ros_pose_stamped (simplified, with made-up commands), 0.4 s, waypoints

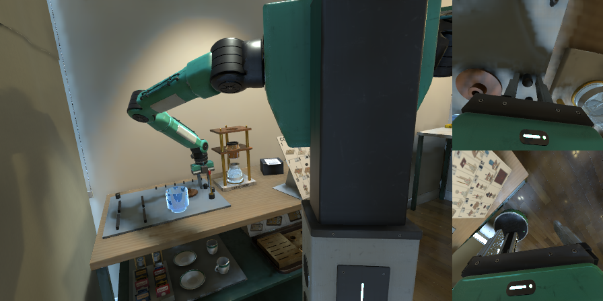R 480 -368 472, 0 0 -100, 0 -100 0, 110. L 530 482 28, 3 -5 -100, 51 -86 6, 36. Base. Camera -578 164 461, 96 17 -22, 16 -98 -7
right_pose: {position: {x: 0.4799, y: -0.3677, z: 0.4716}, orientation: {x: -1.000, y: 0.000, z: 0.001, w: 0.000}}
right_gripper: {position: 0.1100}
left_pose: {position: {x: 0.5296, y: 0.4817, z: 0.0278}, orientation: {x: 0.963, y: 0.267, z: 0.008, w: 0.027}}
left_gripper: {position: 0.0358}
base: {forward: 0.0000, left: 0.0000, turn_left: 0.000}

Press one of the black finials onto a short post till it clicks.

right_pose: {position: {x: 0.4795, y: -0.3677, z: 0.4718}, orientation: {x: -1.000, y: 0.000, z: 0.001, w: 0.000}}
left_pose: {position: {x: 0.5290, y: 0.4809, z: 0.0264}, orientation: {x: 0.963, y: 0.266, z: 0.009, w: 0.027}}
left_gripper: {position: 0.0000}
